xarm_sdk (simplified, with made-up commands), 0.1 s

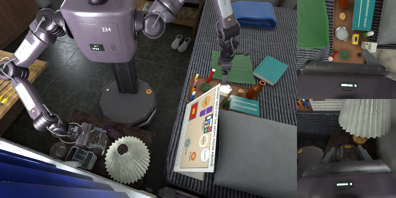R 465 -32 147, 3 83 -56, 100 -3 0, 72. L 66 655 253, 7 28 -96, 97 -26 0, 110. Base. Camera 697 243 973, -51 -4 -86, -5 100 -1
right.set_servo_cartesian([464.8, -32.4, 147.3, 179.9, -55.8, 88.1])
right.set_gripper_position(559)
left.set_servo_cartesian([66.3, 654.8, 252.8, -179.9, -16.9, 74.9])
left.set_gripper_position(850)
base.move(0.0, 0.0, 0.0)

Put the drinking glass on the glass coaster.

right.set_servo_cartesian([465.5, -31.8, 164.6, 179.9, -56.0, 88.2])
right.set_gripper_position(537)
left.set_servo_cartesian([66.2, 654.8, 252.8, -179.8, -17.0, 74.9])
